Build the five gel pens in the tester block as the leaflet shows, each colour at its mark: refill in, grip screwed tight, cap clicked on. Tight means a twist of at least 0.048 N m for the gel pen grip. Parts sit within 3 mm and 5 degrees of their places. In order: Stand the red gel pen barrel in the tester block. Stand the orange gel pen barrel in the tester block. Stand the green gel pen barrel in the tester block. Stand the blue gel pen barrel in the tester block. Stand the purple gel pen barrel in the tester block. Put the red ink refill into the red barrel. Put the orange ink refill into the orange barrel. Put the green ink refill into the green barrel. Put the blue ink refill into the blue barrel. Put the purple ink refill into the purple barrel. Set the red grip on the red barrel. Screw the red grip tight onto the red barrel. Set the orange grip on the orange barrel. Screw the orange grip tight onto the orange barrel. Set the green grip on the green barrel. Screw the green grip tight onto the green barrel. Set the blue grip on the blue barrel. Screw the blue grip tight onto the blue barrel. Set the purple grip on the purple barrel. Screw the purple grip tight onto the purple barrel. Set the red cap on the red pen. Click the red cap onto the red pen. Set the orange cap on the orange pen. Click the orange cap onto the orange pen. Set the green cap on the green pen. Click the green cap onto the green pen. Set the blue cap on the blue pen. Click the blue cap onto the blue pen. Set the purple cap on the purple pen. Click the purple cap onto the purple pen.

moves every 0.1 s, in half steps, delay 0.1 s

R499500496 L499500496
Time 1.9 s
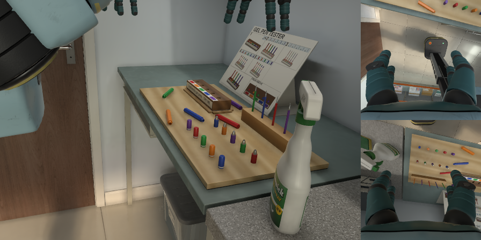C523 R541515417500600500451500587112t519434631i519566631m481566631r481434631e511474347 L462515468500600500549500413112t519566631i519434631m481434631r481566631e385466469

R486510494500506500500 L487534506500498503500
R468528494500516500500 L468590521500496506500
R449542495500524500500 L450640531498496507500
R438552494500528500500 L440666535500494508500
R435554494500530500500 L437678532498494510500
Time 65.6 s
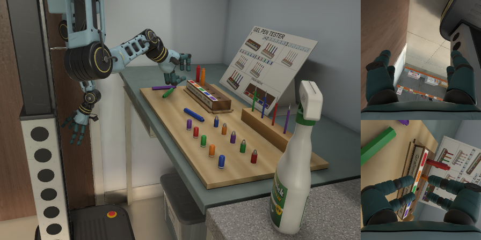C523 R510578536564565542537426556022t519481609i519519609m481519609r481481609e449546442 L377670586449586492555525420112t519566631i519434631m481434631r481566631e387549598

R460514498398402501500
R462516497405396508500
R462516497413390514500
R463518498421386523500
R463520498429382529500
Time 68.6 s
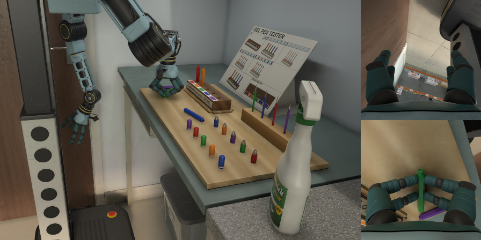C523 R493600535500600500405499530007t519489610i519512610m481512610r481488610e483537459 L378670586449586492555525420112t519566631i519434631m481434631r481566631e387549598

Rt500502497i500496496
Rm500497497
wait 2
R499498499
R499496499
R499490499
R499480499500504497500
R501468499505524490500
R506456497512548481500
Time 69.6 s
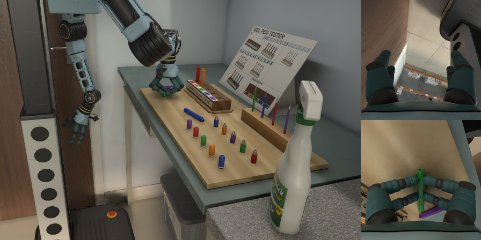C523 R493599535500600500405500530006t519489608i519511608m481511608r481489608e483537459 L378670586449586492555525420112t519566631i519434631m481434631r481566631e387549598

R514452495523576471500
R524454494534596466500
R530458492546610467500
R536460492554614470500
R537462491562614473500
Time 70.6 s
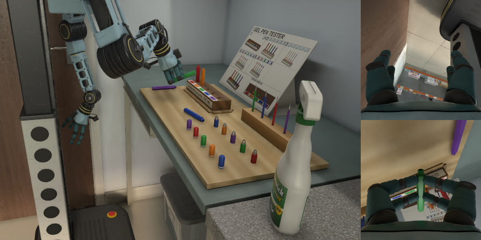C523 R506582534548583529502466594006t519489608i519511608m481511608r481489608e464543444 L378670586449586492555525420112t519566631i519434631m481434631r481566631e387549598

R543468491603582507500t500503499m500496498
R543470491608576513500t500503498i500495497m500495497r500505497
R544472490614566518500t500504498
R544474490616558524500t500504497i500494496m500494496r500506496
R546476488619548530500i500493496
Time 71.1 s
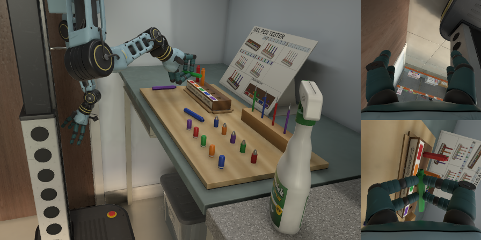C523 R515575533566559547548419534005t519489608i519511608m481511608r481489608e446545439 L377670586449586492555525420112t519566631i519434631m481434631r481566631e387549598

R547476490622540533500i500493495m500493495r500507495
R549476488624532539500t500505497i500492495m500492495r500508495
R550478490624524542500
R552480488624512547500t500506496i500491494m500491494r500509494
R554486489618504547500
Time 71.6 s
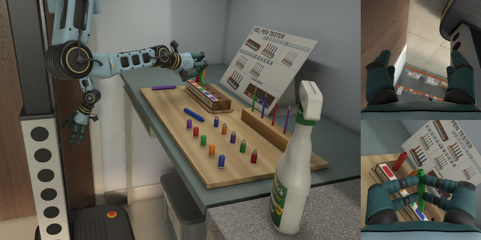C523 R525570532570529566567442454005t519489608i519511608m481511608r481489608e434546441 L377670586450586492555525420112t519566631i519434631m481434631r481566631e387549598

R547500487597498539500t500507495i500490492m500490493r500509493
R533514489569498529500
R517516492539498516500i500489491m500489492r500510492
hold
R500504497t500508494i500488490m500488490r500511491
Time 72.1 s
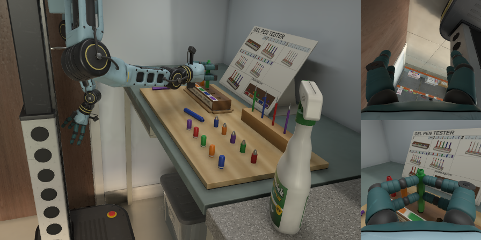C523 R533570531566501575575499434005t519490608i519511608m481511608r481490608e447544438 L378670586449586492555525420112t519566631i519434631m481434631r481566631e387549598

hold
R499500499
hold
R500500500
R500502500
R499504501
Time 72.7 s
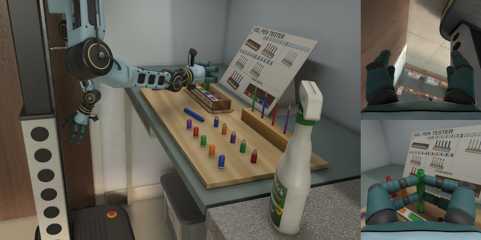C523 R533570531566500575575500434005t519490608i519511608m481511608r481489608e447544437 L378670586449586492555525420112t519566631i519434631m481434631r481566631e387549598

R499504501
R500508500
R500512500
R499512499
hold
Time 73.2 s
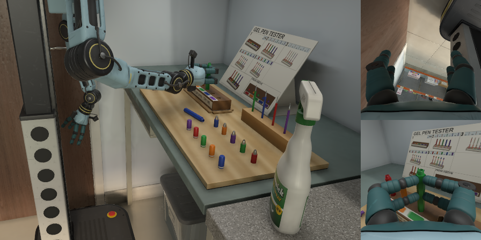C523 R534572531566500575575500434005t519490608i519511608m481511608r481489608e448544438 L377670586449586492555525420112t519566631i519434631m481434631r481566631e387549598

hold
hold
hold
R500518500
R500534500
R500542500
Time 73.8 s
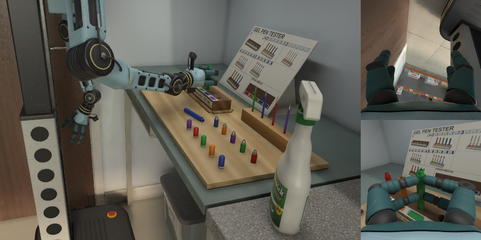C523 R533574531566500575575500434005t519490608i519511608m481511608r481489608e448545438 L377670586449586492555525420112t519566631i519434631m481434631r481566631e387549598

R499538499t500506496i500491493m500491493r500509494
R497526500t500502499i500497498m500497498r500503498
R497514500500498500500t500499500i500501500m500501500r500499500
Rt500497500i500503500m500503500r500497500
Rt500495500i500505500m500505500r500495500
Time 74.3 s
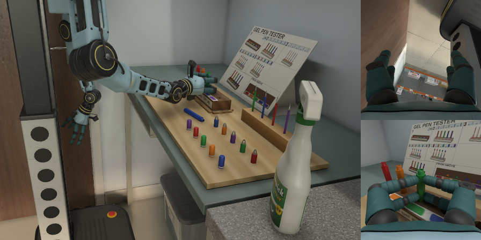C523 R533580531566500575575500434007t519489609i519511609m481511608r481489608e450545441 L377670586449586492555525420112t519566631i519434631m481434631r481566631e387549598

R500500500500500500500t500492500i500508500m500509500r500491500
Rr500493500
Rm500505501r500496501
hold
hold
hold
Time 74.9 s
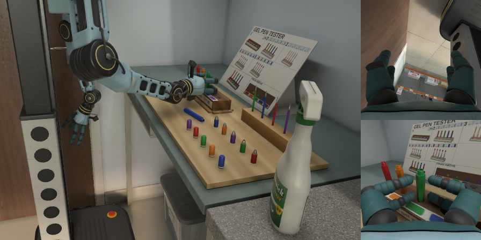C523 R533580531566500575575500434023t519480609i519520609m481520609r481480609e450545440 L377670586449586492555525420112t519566631i519434631m481434631r481566631e387549598

Rt500500501
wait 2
R489488488t500501500i500499501m500499500
R479476473500502506500
R471462450502510536500
R469454433502520568500
R466450418504532596500e379482480
R465452405503540611500e375496516
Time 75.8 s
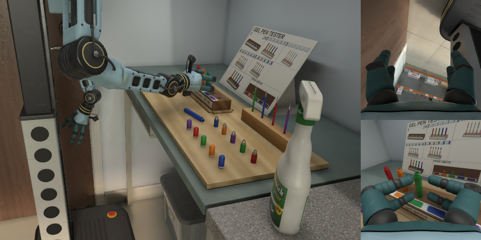C523 R530576524568511572571512431022t519481609i519519609m481520609r481480609e442543434 L378670586449586492555525420112t519566631i519434631m481434631r481566631e387549598

R469458391501552615500e393510548
R471468381500562616500e436522563
R475484377497572613500e485530564
R478500377492580610500e532536560
R480524386488586606500e568538557
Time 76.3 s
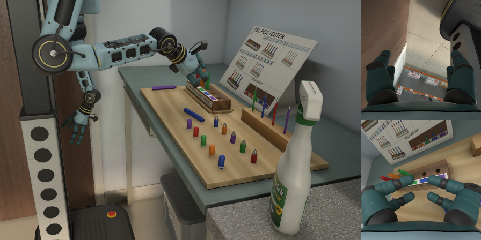C523 R524569501558567546509551415021t519481609i519519610m481519609r481480609e426545442 L377670586450586492555525420112t519566631i519434631m481434631r481566631e387549598

R483546397482590602500e591536556
R490572420478594598500e604530562
R494586446474592591500e610524568
R499586469474578572500e591516571
R499576487475560553500e564512574
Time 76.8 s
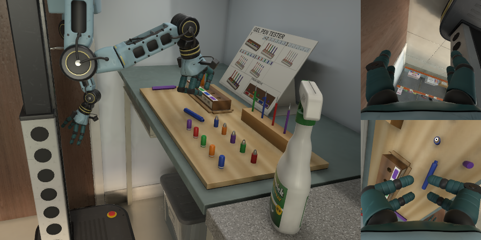C523 R521580483522597515436525427021t519481609i519519610m481519609r481480609e440550452 L377670586449586492555525420112t519566631i519434631m481434631r481566631e387549598

R499550496481536530500e537508558
R499526501489518515500
hold
hold
hold
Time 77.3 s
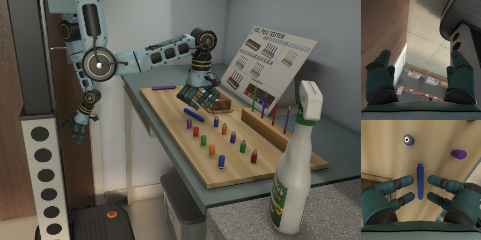C523 R520590481500600500416500446021t519481609i519519610m481519609r481480609e448552462 L378670586449586492555525420112t519566631i519434631m481434631r481566631e387549598

hold
R499524501e494502514
R500544503e487504528
R497554503e483504537
R499548501e484502539
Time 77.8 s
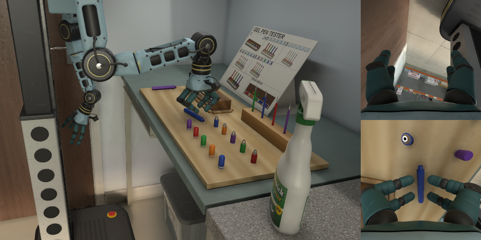C523 R520595481500600500416500446021t519481609i519519610m481519609r481480609e447552464 L378670586449586492555525420112t519566631i519434631m481434631r481566631e387549598

R499532501e489502529
hold
hold
Rt500505500i500495500m500495500r500505500
hold
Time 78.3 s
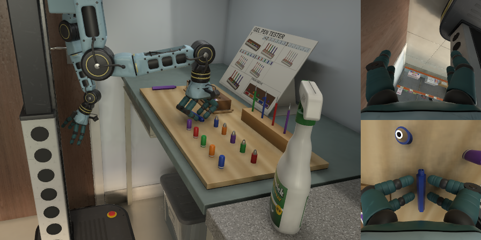C523 R520600481500600500416500446021t519481609i519519610m481519609r481481609e445553469 L378670586449586492555525420112t519566631i519434631m481434631r481566631e387549598

Rt500505500i500494500m500495500r500505500
Rt500505500i500494500m500495500r500505500
Rt500505500i500495500m500495500r500505500
Rt500501500i500500499m500495500r500505500
Rt500501499i500498498m500499499r500501499
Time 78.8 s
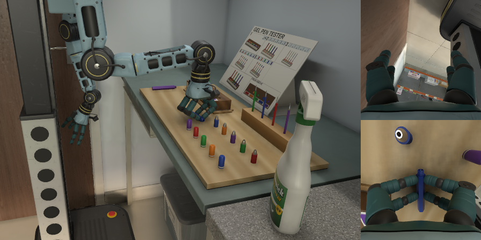C523 R520600481500600500416500446008t519488610i519512610m481512610r481488610e445553469 L377670586449586492555525420112t519566631i519434631m481434631r481566631e387549598

Rt500503497i500494496m500496497r500504497
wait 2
R499498499i500496498
R499496499
R499490499
R499482501500498497500
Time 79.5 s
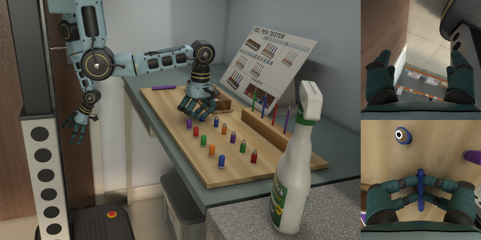C523 R520600481500600500416500446005t519489608i519510609m481511608r481489609e445553469 L378670586449586492555525420112t519566631i519434631m481434631r481566631e387549598

R500464506504486486500t500503498i500495497m500496497r500504497
R502450514507468469500t500504498m500495497r500505497
R509442527510450448500i500494496m500495496r500505496
R512440540511434431500m500494496r500506496e415492448
R516440553508426420500t500505497i500493495m500494495r500507495e407484436
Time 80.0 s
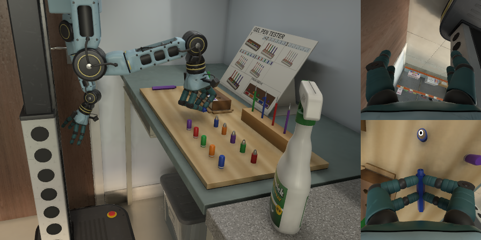C523 R522591484518598505429517432005t519489609i519510609m481511608r481489608e440553467 L378670586449586492555525420112t519566631i519434631m481434631r481566631e387549598

R520440560506424411500i500492495m500493495e410476427
R523442568503424408500e422470422
R528442572502426407500t500506496i500491494m500492494r500508494e442466418
R529444574501426405500e471462408
R529448574501428402500t500507495i500490493m500491493r500510493e504460397
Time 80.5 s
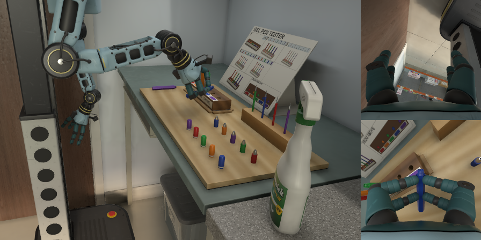C523 R528579497562572529492543410005t519489609i519510609m481510608r481489608e425549453 L377670586449586492555525420112t519566631i519434631m481434631r481566631e387549598

R530452572501428402500
R530456570499432401500i500489492m500490493r500511492
R532462568499436398500
R531474561499444401500t500508494i500488491m500489492r500512491
R525494545498456418500
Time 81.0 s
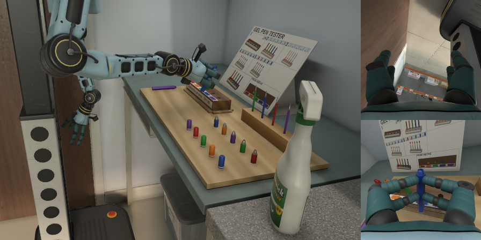C523 R535569514574524563559523423004t519489609i519510609m481510608r481489608e433542434 L377670586449586492555525420112t519566631i519434631m481434631r481566631e387549598

R514512528497470440500
R506516513499482466500
R500512506501492483500
hold
hold
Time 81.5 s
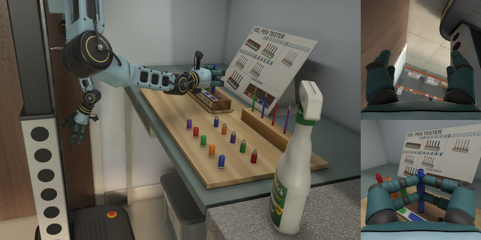C523 R537570519566500575575501434004t519489609i519510609m481510608r481489608e449540431 L378670586449586492555525420112t519566631i519434631m481434631r481566631e387549598

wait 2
R500500500
hold
R500502500
R499506501500500497500
R499510501t500509493m500489491r500512489
R499512501
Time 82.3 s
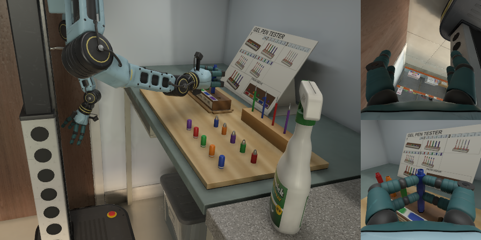C523 R537571519566500575575500434005t519489609i519510609m481510608r481489609e449540431 L377670586449586492555525420112t519566631i519434631m481434631r481566631e387549598

R499510501500500500500
hold
hold
hold
hold
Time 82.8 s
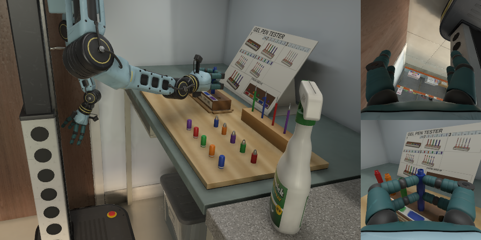C523 R537572519566499575575500434005t519489609i519510609m481510608r481489608e449541432 L378670586449586492555525420112t519566631i519434631m481434631r481566631e387549598

R499516499
R499534499
R500542500
R500538500t500507495i500490493m500491493r500510492
R499526501t500502499i500497498m500497498r500503498
Rt500499500i500501500m500501500r500499500
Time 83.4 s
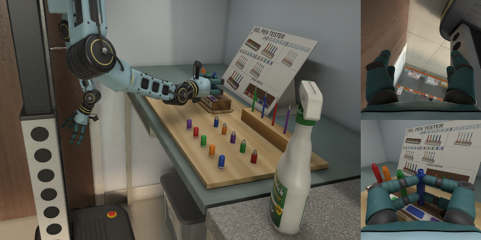C523 R538578519566499575575500434005t519489609i519510609m481510608r481489608e450542434 L378670586449586492555525420112t519566631i519434631m481434631r481566631e387549598

Rt500497500i500503500m500503500r500497500
Rt500495500i500505500m500505500r500495500
Rt500491500i500510500m500510500r500490500
Rt500493500i500508500m500508500r500493500
Rt500496500i500505500m500505501
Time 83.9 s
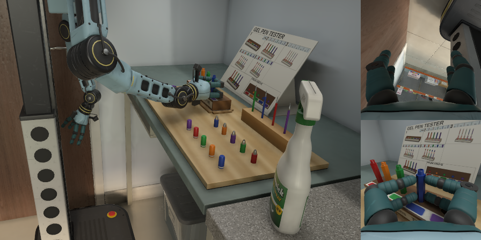C523 R537580519566499575575500434019t519482609i519517609m481517609r481482609e450542435 L377670586449586492555525420112t519566631i519434631m481434631r481566631e387549598

hold
hold
R489488488i500499500
R477474480498500504500t500502499i500496498m500496498r500503499
R461454490486498523500t500501500i500499499m500499499r500500501
R447442513474496545500t500502499i500496498m500496498r500503499
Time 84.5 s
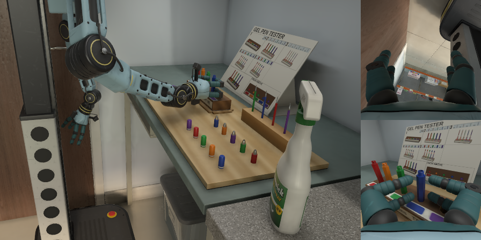C523 R536578518566500575575500434023t519480609i519519609m481520609r481480608e449541433 L378670586449586492555525420112t519566631i519434631m481434631r481566631e387549598

R430450545464496565500t500500501i500501501m500500501r500500501
R416470571458496576500e497496494
R409492585456502580500e511530539
R412508590452508581500e527554581
R418518591449514578500
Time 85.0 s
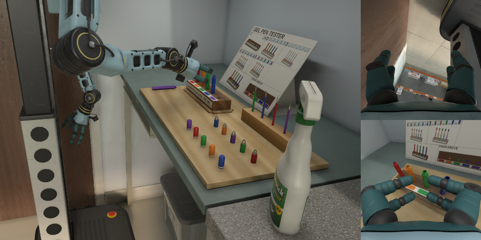C523 R523572527556543571572516433021t519481609i519519609m481519609r481481609e445538428 L377670586449586492555525420112t519566631i519434631m481434631r481566631e387549598

R419526592446518578500
R422530595442522574500
R423536597440526571500
R424540598434528565500
R429546594433528560500
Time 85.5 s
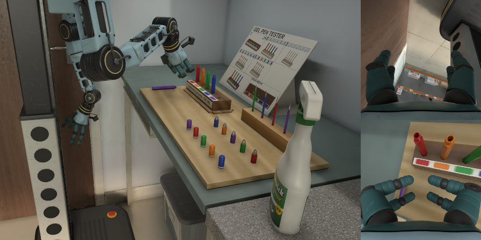C523 R506579544528587540551522417022t519481609i519519609m481519609r481481609e453551458 L378670586449586492555525420112t519566631i519434631m481434631r481566631e387549598

R441548575441522548500e540472663
R458548552453516534500
R475534526472510520500
R487518509
hold
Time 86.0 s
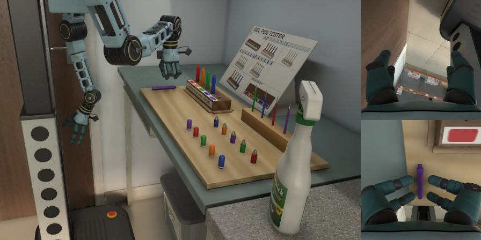C523 R495590558501600501533501406022t519481609i519519609m481519609r481481609e460547489 L378670586449586491555524420112t519566631i519434631m481434631r481566631e387549598

hold
hold
hold
R501522499
R502544496500498500500
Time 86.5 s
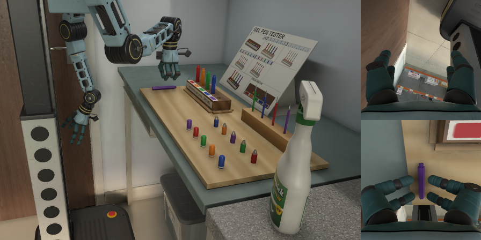C523 R494590558500600500532500405022t519481609i519519609m481519609r481481609e460547491 L377670586449586492555525420112t519566631i519434631m481434631r481566631e387549598

R502554496
R500548497
R499530499
hold
R497504497
